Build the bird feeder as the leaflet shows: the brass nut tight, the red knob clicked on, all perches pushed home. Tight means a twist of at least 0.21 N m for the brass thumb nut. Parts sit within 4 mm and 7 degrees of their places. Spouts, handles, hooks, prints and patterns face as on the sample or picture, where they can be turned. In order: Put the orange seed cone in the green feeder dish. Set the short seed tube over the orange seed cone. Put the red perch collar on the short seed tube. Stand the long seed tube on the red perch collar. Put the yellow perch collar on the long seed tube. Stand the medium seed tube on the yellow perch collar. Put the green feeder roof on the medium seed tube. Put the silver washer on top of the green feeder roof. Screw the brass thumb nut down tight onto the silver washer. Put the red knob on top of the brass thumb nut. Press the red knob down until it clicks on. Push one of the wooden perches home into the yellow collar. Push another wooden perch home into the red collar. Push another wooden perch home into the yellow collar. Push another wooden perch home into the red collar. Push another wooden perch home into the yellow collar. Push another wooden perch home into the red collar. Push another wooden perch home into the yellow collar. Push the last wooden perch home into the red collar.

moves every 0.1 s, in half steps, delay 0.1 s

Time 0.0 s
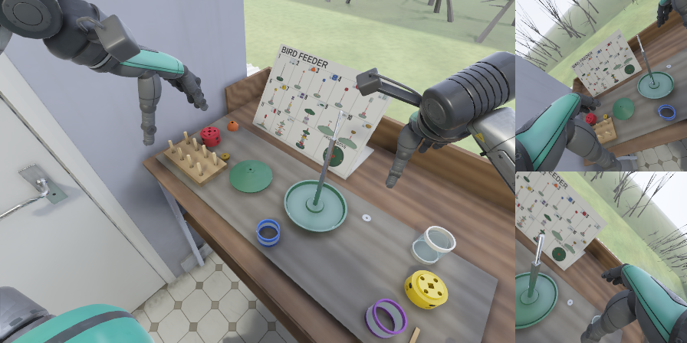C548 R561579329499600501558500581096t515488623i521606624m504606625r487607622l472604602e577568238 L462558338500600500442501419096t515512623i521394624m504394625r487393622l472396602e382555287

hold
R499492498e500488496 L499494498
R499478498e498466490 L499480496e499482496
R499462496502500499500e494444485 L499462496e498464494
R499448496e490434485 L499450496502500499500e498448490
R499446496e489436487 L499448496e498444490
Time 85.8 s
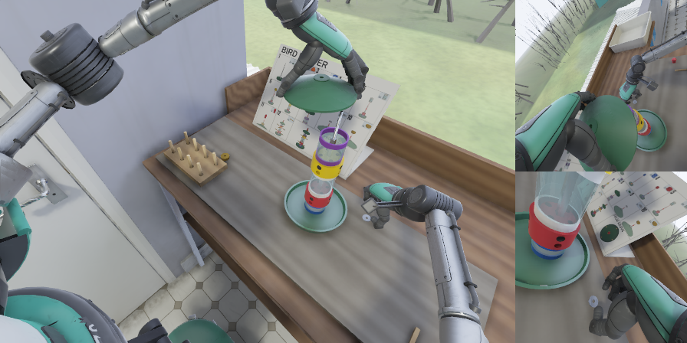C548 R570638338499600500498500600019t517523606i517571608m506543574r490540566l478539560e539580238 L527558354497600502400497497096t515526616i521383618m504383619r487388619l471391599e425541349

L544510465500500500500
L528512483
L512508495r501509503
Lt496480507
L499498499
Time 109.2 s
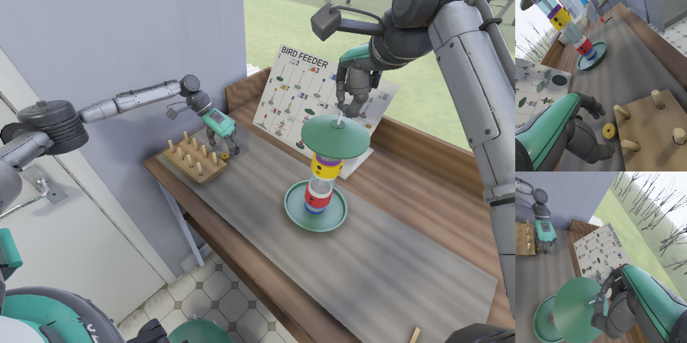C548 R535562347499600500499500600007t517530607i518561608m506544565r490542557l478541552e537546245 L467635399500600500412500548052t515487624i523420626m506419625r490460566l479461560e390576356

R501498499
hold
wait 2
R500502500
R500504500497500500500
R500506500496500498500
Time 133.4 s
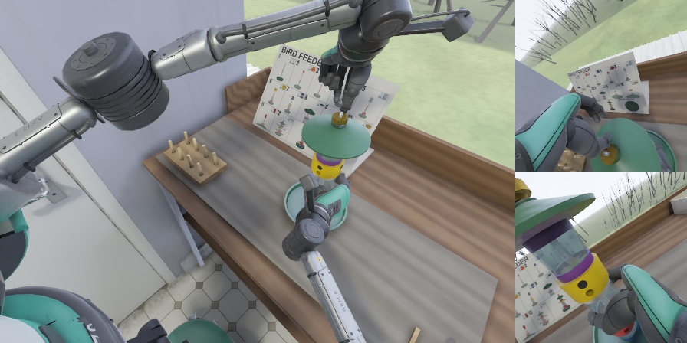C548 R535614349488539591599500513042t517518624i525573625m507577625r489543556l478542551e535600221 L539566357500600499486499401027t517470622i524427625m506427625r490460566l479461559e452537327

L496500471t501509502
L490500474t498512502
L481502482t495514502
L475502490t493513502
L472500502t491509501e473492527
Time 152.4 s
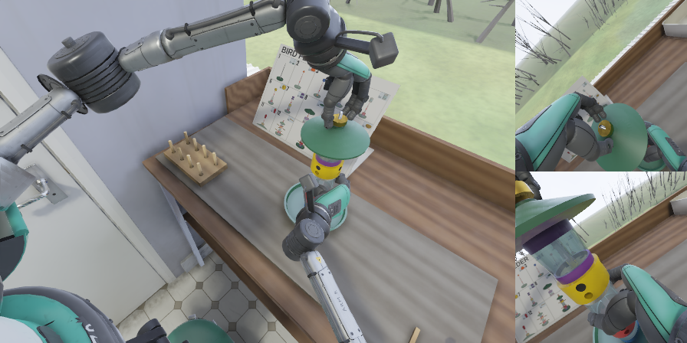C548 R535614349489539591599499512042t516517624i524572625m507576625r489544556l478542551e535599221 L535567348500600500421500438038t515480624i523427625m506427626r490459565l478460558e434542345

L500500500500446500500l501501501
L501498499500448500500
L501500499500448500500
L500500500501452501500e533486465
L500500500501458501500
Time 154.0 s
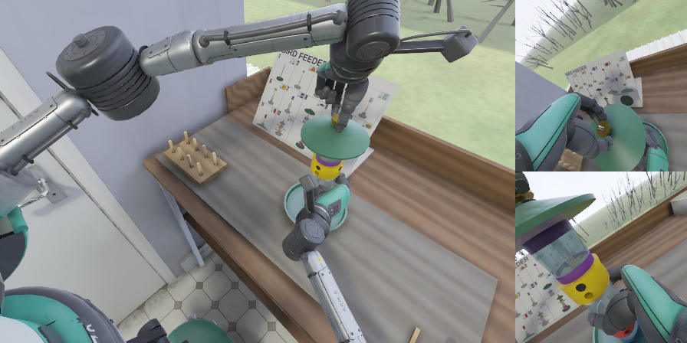C548 R535614349489539591599499512042t516517624i524572625m507576625r489544556l478542551e535599221 L535567348500600500479500402028t515476624i523432625m506434625r490460566l479461560e446537333

L500500500500530500500i500504500m500499500
L500500500499536501500i500504500m500499499
L500500500499540501500t500499500i500499500m500502499
L500500500500540500500t501483496i499507498m499510497r500500498l500500499e469502525
L500500500500540500500t502473492i498512496m499515495r500500497l500500497
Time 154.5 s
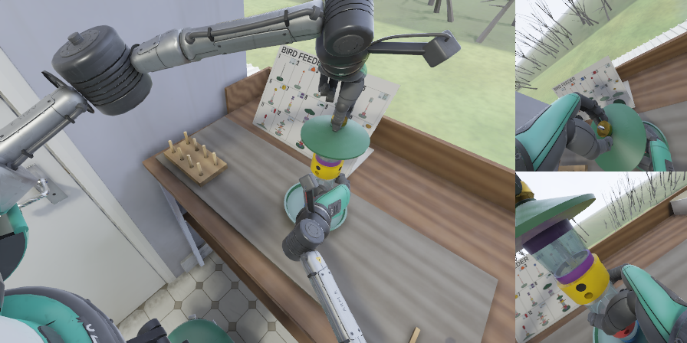C548 R535614349489539591599499513042t516517624i524572625m507576625r489544556l478542551e535599221 L535567348499600500454499411026t516477624i524435626m506435625r490460566l479461560e441539338

L499498499499540499500t501476493m499512495l501500497
L501498499499540499500t501474491i498514495m500513494r500500497
L501498499500540500500t501470489i498517494m500515493r500500497l501499497
L501498499500540500500t500466486i498519493m500516492
L501498499499540499500t499463483i497521492m500518491r500500497
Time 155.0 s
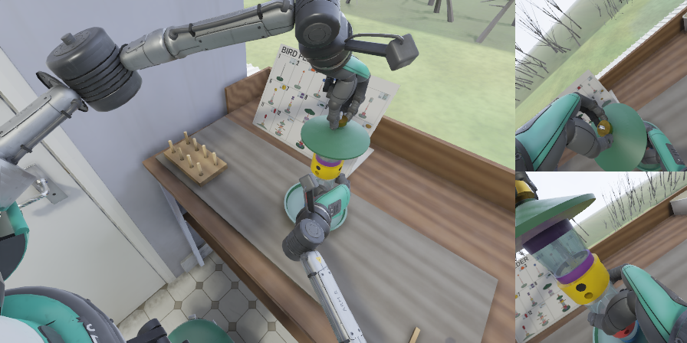C548 R535614349489539591599499512042t516517624i524572625m507576625r489544556l478542551e535599221 L535567348500600500425500434021t519473624i523436625m506439625r490460562l479461556e435541344

L501498499499540499500t498459480i497522491m500519490r500500497l500500498
L500498497500540500500t497460480l500500498
L502498496500530500500t494460480m497518491r500499497l500500498
L502500496500520500500t493458479m494517491l500499498
L502500496500516500500
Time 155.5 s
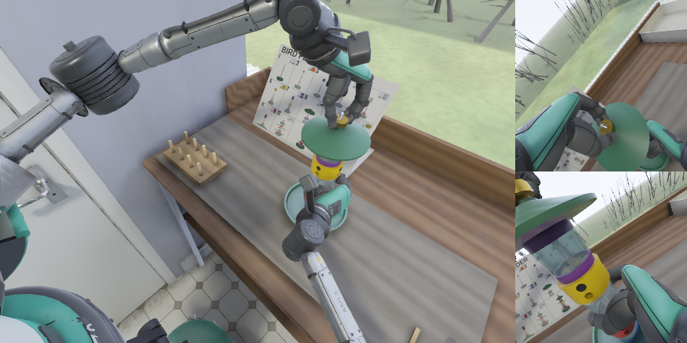C548 R535614349489539591599499512041t516517624i524572625m507576624r489544556l478542551e535599220 L535567349500600500408500461020t525473624i526436625m510440624r490460558l479460553e432545347

L500498497500516500500t493460480m499517491r499499499
L500498500500514500500
L500498500499514501500t493462481m503518491r499498499l500499500
L500498500499514501500
R500500500500500500500 L500500500500500500500
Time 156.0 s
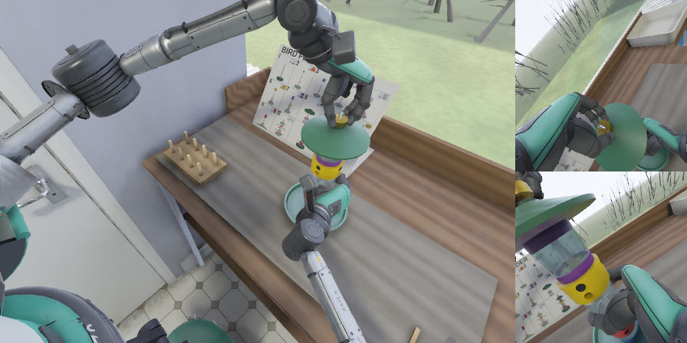C548 R535614349489539591599499512042t516517624i524572625m507576624r489544556l478542551e535600221 L535567349500600500404500473018t522471624i525436625m505440624r490458556l478459551e432546347

Lt491460480m497517491
hold
hold
hold
hold
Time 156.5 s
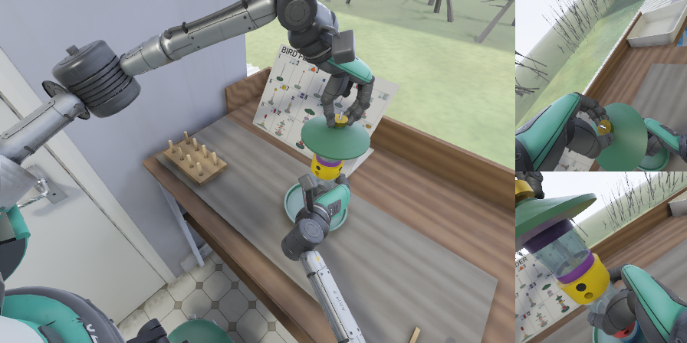C548 R535614349490540591599499512041t516517624i524572625m507575624r489544556l478542551e535600221 L535567349500600500404500473020t521472624i526437625m508439625r490457556l478458551e432546347

R500502500501494501500 Lt492460480i495520491m497519490
R500504500501490501500
R501504499501486501500
R501504499500486503500 Lt494461481i495520492m503521489
R499504499499486501500 Lm505523488
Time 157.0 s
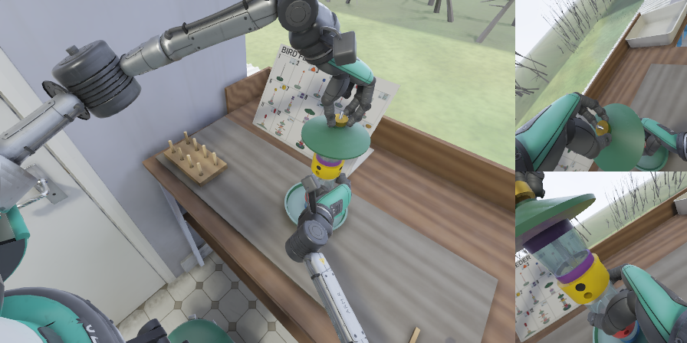C548 R536614349485539591599499516042t516517624i524572625m506576624r489543556l478542551e536599220 L535567347500600500404500473017t516471623i526438624m500439624r490457556l478458551e432546347

R497504497501486501500
R499504499501488501500 Lm500522488
R499504499500490503500
R497504497500490503500 Lt495462481i496521491m501523487
Lm506525486
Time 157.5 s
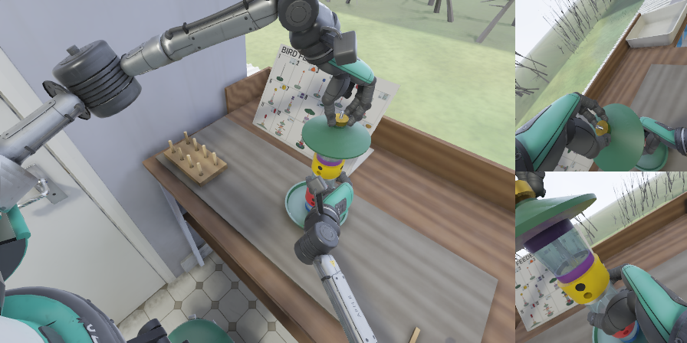C548 R536614350479540589597499524042t517517624i524572625m506576624r490543556l478542551e537597218 L535567348500600500404500473017t514470623i524437625m499438625r490457556l478458551e432546347

R496504496501492501500
R497504497501492501500 Lm500523487
R496504496500492503500
R496504496500492503500
R497504497500490503500 Lt495461481m497522489
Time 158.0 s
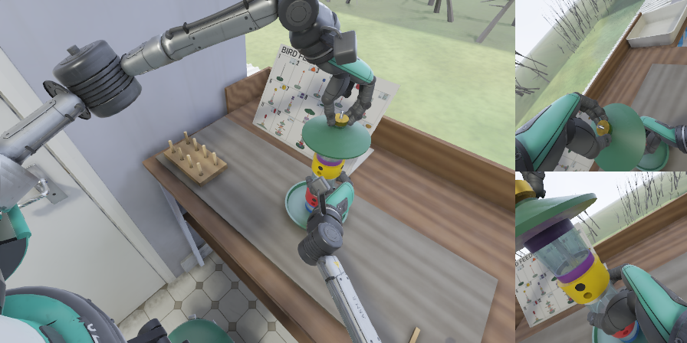C548 R535614350476540589596499527042t517517624i524572625m506576624r490543556l478542551e538596217 L535567348500600500404500473020t515472623i524437625m508437625r490457556l478458551e432546347

Rt498547482
R499504496501492501500
R499504496501490501500 Lt499462482m504525486
L495498507
R499504496500492503500
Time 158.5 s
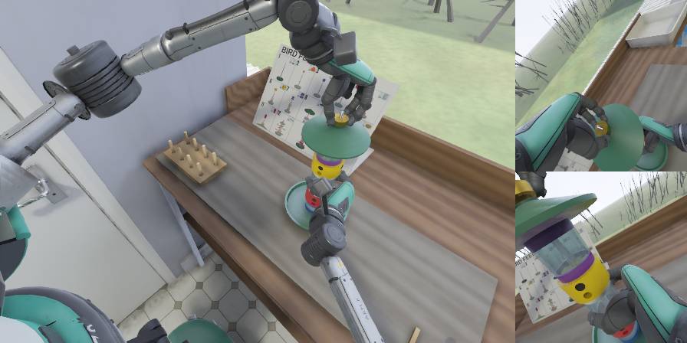C548 R535614350473540588595498530042t517518624i524572625m506576624r490543556l478542551e538596217 L535567348500600500404500473019t512471623i523437625m500438625r490457556l478458551e432546347

R499504496500490503500 Lm501523488
hold
R499504496500490503500 Lt497461481m500522488
Lm498521490
R502504496501490501500 Lm499522489
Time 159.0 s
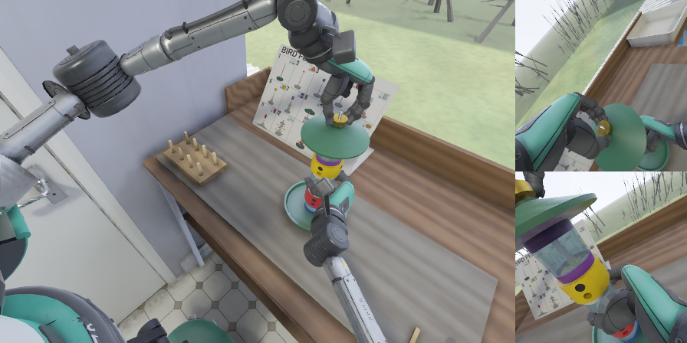C548 R535614350470540587595499533042t517517624i524572625m506576624r490543555l478542551e539595216 L535567348500600500404500473020t515472624i524437625m506438625r490457556l478458551e432546347

Lm502524487
R502504496500492503500 Lm498522489
R502504496 Lt499461481m496521490
Lm498522489
Lm499523488
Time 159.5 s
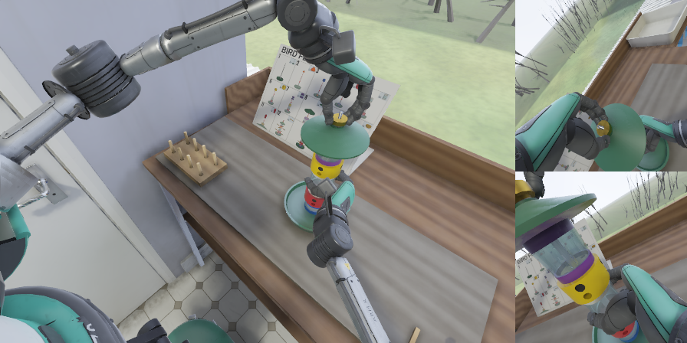C548 R535614350468540586594499535042t517517624i524572625m506576624r490543555l478542551e539594216 L535567348500600500404500473020t512472623i524437625m506437626r490457556l478458551e432546347

Lt500470488i497516494m499518491
L499498499500498500500t499489497i499506498m498507497
L499498501500494500500t500501500i500499500m502499500
Lt500501500i500499500m501499500
Lt500501500i500498500m500498500
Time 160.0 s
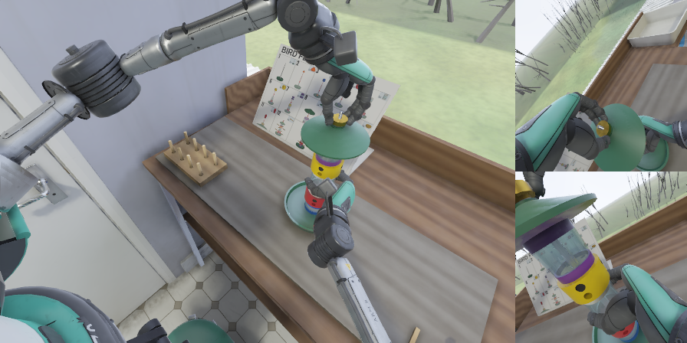C548 R535614350468540586593499536042t517517624i524572625m506576624r490543556l478542551e539594216 L535567348500600500404500471022t512473624i524436625m505436626r490457556l478458551e432546347

L500498500499504501500t500502500i500498500m500498500
L501498499500512500500t500505500i500495500m500494500r500501501l500501501
Rt497547482 L501500499500522500500t501506500i500491500m500492499r501503503l500500503
L500500500500532500500t502504500i500493500m501494499r500502506l500501504
L500500500500542500500t502502501i500498501r500501504l501503504
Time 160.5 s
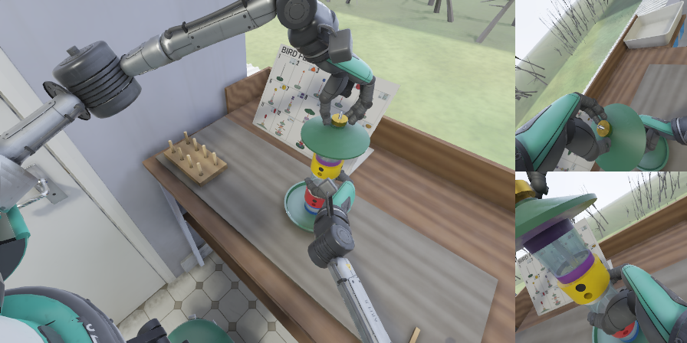C548 R535614349467540586593499536042t516517624i524572625m506576624r490543556l478542551e540594216 L535567348500600500402500478034t512478624i524429625m505429626r490459557l478459552e432547347

L501500499500548500500i500501500m501500500r500500503l501502505
L501500499500550500500r500500502
L501500499500548500500t501499500r500500502
L501500499500548500500r500500502l500500502
L500500500500548500500r500500502
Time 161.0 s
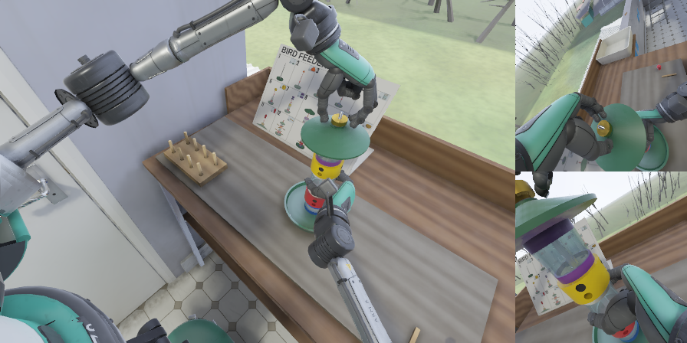C548 R535614349467540586593499536042t516517624i524572625m506576624r490543556l478542551e540594216 L535567348500600500402500520038t514480625i524427625m507427625r490460563l479461558e435550346

L500500500500544500500r500500502
L501500499500536500500r500500502
L501500499500526500500
L501500499500516500500
L500500500500508500500
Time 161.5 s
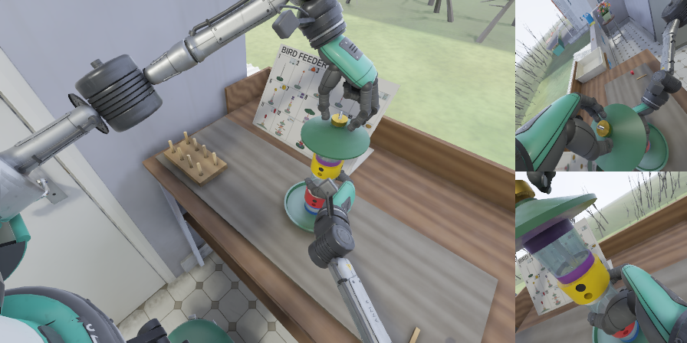C548 R535614349467540586593499536042t516517624i524572625m506576624r490543556l478542551e540594216 L535567348500600499415501553037t515479624i524427625m507427625r490460566l478461560e442549340

L500498500
hold
hold
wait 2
L501500499501498501500t500497500i500502500m500502500
L503500500501496501500t500495500i500504500m500505500
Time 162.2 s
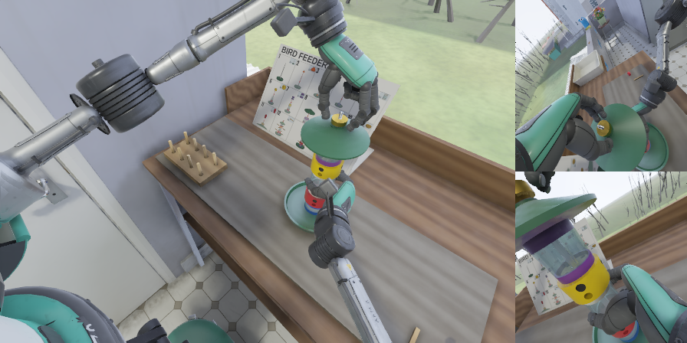C548 R535614349467540586593499536042t516517624i524572625m506576624r490543556l478542551e540594216 L535567348500600499417501556037t515479624i524427625m507427625r490460566l478461560e443549339

Rt497546482i498478493m500478492
L503500500500496500500t500496500i500504500m500505500
L501500499500496500500t500496500i500504500m500505500
L501500499500494500500t500501500i500504500m500505500
Rt497545483i496479494m498479493 L501500499500492500500i500504500m500505500
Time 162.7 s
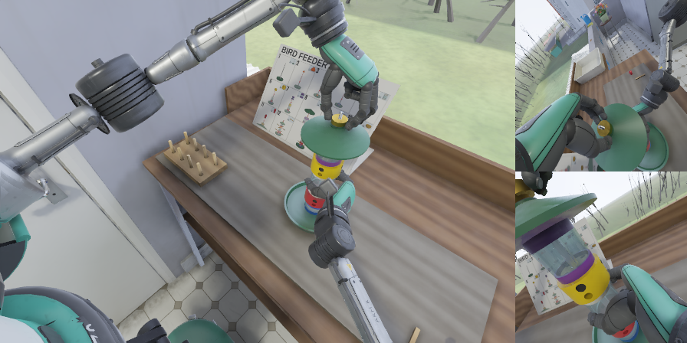C548 R535614349467540585593499536041t516517624i525571625m508576624r489543556l478542551e540594216 L535567348500600500415500553026t515474624i524432625m506434625r490460566l478461560e443549339

L501502499500486500500t500499500i499499500m500501500e487500512
L500502500500476500500t502480495i499506498m499507497r500500499l501500499
L499500501500466500500t504464486i498514495m499514493r500500497l501500497
L500500500500456500500t507455478i497521492m499521489
L501498499500450500500r500500497
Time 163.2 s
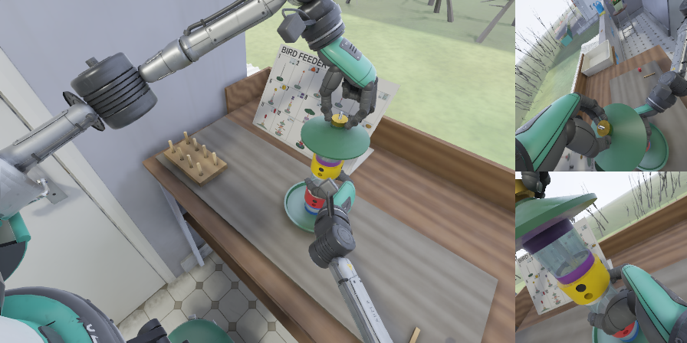C548 R535614349467540585593500536042t516517624i524572625m508576624r489543556l478542551e540594216 L535567348499600500407500537022t513472624i524435625m506436625r490460565l479461559e439549343

L503498497500448500500i496522491m499522489r500500497l501500497
L503498497500446500500t512459479i496521492e480482510
L501498499500446500500t514458479r500500497
L500498497500446500500t517458478r500500497l500500498
L502498496500448500500
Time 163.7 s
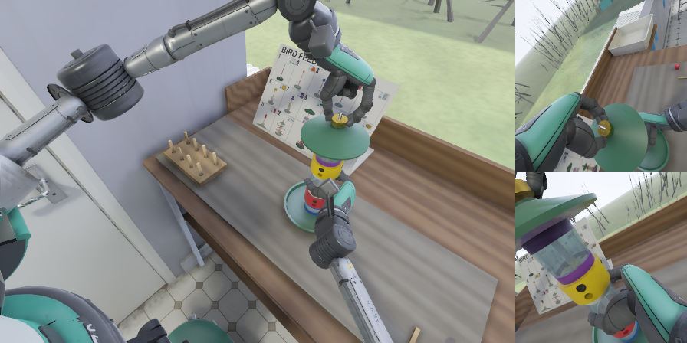C548 R534614349466540585593500537042t516517624i524571625m508575624r489544556l478542551e540594215 L535567348500600500400500491016t506469623i524437624m511438624r490460561l480461555e432547347

R503506500 L502498496500448500500t521461479m494521489r500499498l500499498
Rt504546482i497481494m497479493 L502498490499448501500t513466482i497522492m496515494r500499498
L503500492499448501500t509474486
L505502493501448501500t504483491r499499499l500499499
L502500493501448501500i496517493m501505499e521476478
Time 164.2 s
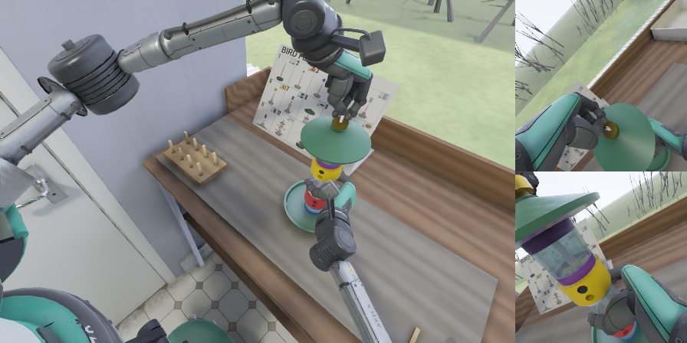C548 R534613348466539586593499537041t516516624i524570625m507575624r489544555l478542551e540594215 L535567349500600500416500446000t516438611i524445623m504456617r491460557l479460552e433544345

L500500492499448501500t504491496i496518493r500499499
L500500492499458501500t504491495i497519492m500504499r500498499l500499499
R501508504 L502502490500478503500t505490494i497520491m500507496
L503502492t503489493i494520492m500508496
Li495520491
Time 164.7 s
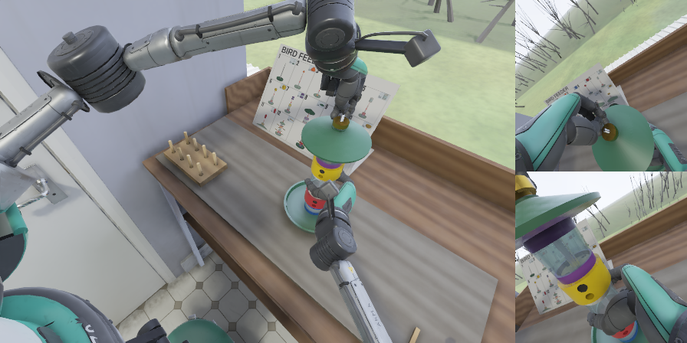C548 R534613348466539586593498537041t517516624i524570625m507575624r490543555l478542551e540594215 L535566349500600500443500418000t518437612i524445624m505457619r490458556l478458551e438540341

Lt501492495i493516493m499506497r500499498l500499499
R501500501500500500500t501546483m499479493 L501500501500500500500t501498500i495513494m500503499l500499498
Lt500505504i499510496m500499501r500499498
Lt499512506i500505497m500494503r499499498l500499498
Lt497520510i500500499m500491505r499499498
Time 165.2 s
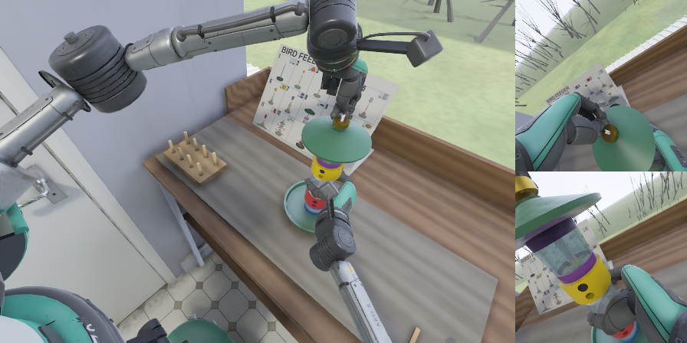C548 R535613349467540586593497537041t517517624i524571625m507575624r489543555l478542551e540594215 L535566350500600501443501418000t517437614i525446624m505458619r490457554l478457549e439540340

Lt496522511i500498500m500490505r500500501l500500501
Lt496522510i501499500m499490505r500500503l501502503
R500504500501500504500 L500498497t496523509i501499500m499490504
R500510503501500507500 L501496499t496523507i501498501m499489504r500502506l501501504
R500512503500498508500 L501492501t496524506i500495500m499487503r500503508l500501506
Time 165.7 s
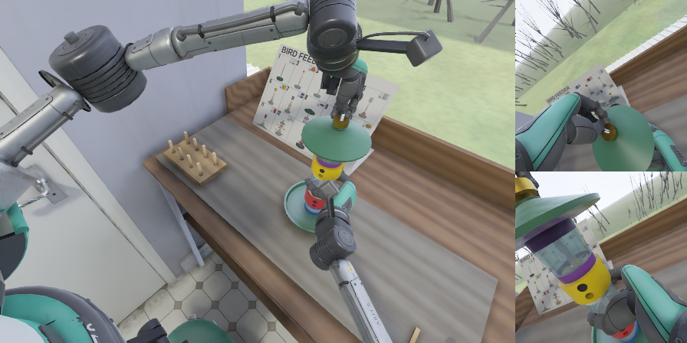C548 R535613349467539586593498537041t516517624i524571625m507575624r489543555l478542551e540594215 L535566350500600501444501417000t516443618i527444624m505453621r490457556l478458551e439539340

R500510503500494506500 L501486501t496524507i500495501r500503508l501502505
R503510503500490503500 L501476499t496526507m500491502r500501505l500501503
R506510503500490503500 L502470496t498525506i499499500l500500502
L502474496t501519504i499501500r500500502l500500502
Rt500546483m499480493 L504478496t504509501i499501500m501500500
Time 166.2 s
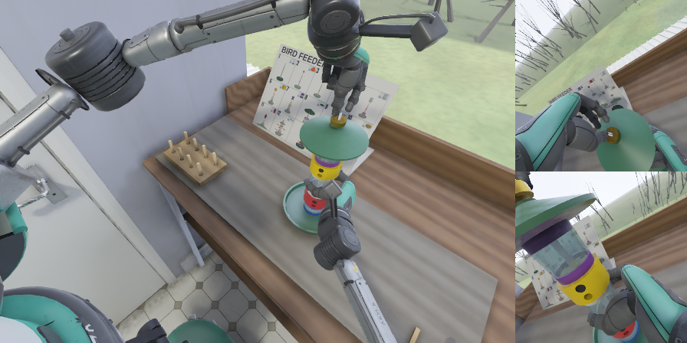C548 R534614349462540584591499542041t516516624i524571625m507575624r489543555l478542551e541592215 L535562350500600500443501418013t511467625i527439625m504440624r490460565l478460557e439538339

L503488500t502497499i499501500m501501500
Lt501492498i499501500l501500501
Lt500491499m501501501
Li499501500l500501501
Ll500501501
